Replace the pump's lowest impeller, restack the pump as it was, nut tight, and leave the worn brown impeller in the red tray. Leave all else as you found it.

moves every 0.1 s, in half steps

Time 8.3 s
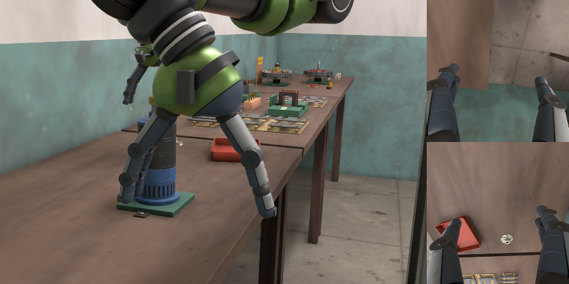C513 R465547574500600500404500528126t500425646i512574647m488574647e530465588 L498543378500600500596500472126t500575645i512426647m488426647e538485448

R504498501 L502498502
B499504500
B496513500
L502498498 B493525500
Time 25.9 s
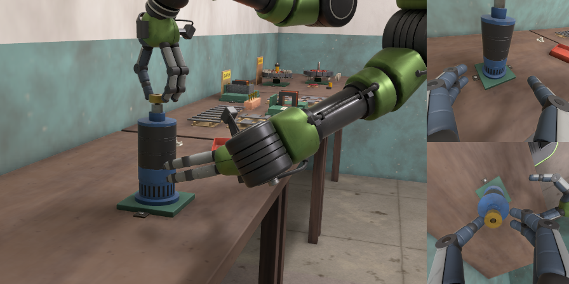C513 R476532492503600497573495432043t500468646i512528647m488528646e559486528 L496562474437534570574500567105t500562646i512440647m488440647e586503458

R513496452500508500500
R533496466500508502500t500502500
R544496482500510500500t500504500
R551498502500510500500t500507500
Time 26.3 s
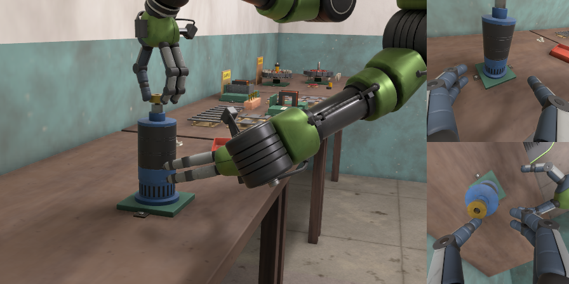C513 R477531485503600497571496429048t500463646i512528647m488528646e559484524 L496562473437534570574500567105t500562646i512440647m488440647e587503458

R553500523500510498500t500509499
R546502546500512498500t500509499
R532502565503514496500t500506499
R500502561500514498500t500498500
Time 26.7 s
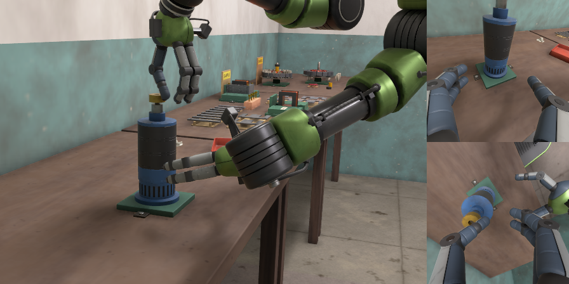C513 R484531488502600496567496426033t500478644i512528647m488528646e564489528 L497562473437534570574500567105t500562646i512440647m488440647e587503459

R472504550500514498500t500494501
R454504526500512500500t500492502
R446502508500510500500t500489502
R451500503t500490502
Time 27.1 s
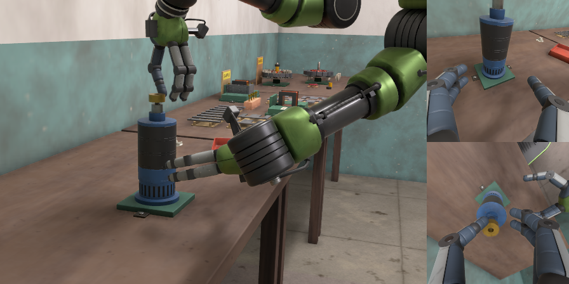C513 R480531495503600497562496422039t500472645i512528647m488528646e560487529 L497562474437534570575500567105t500562646i512440647m488440647e586503459

R464502505t500495501
R482500511
Rt500501500
Rt500503500
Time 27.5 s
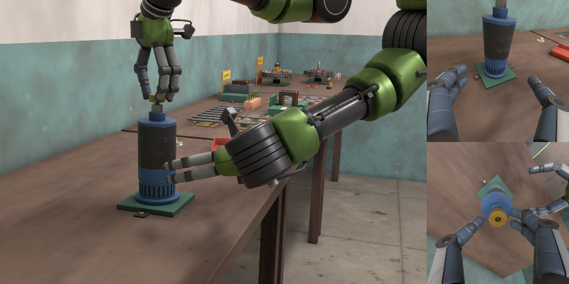C513 R474532494503600496561495421044t500468646i512528647m488528646e557485528 L496562473437534570574500567105t500562646i512440647m488440647e586503458

hold
hold
hold
hold
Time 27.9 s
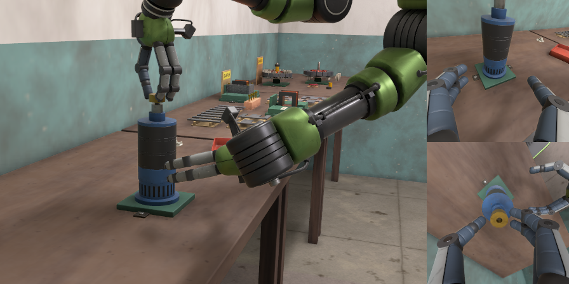C513 R474532495503600496561495421041t500471646i512528647m488528646e557485528 L496562474437534570574500567105t500562646i512440647m488440647e586503458

hold
Rt500506500i500494500m500496501
R506498503500498500500
R504500503500494500500t500506499m500496500
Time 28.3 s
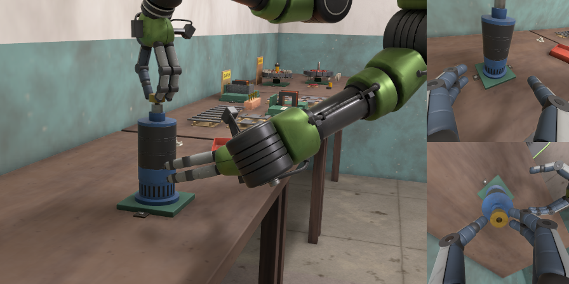C513 R474531495503600496561495421037t500473646i512526647m488527647e557485528 L496562474437534570574500567105t500562646i512440647m488440647e586503458

R504500503500492500500t500506500i500494500m500495500
R502498500500488502500t500506500i500494500m500494500
R502498500500482502500t500505500i500494500
R502498500500454500500t500500499i500499500m500495500
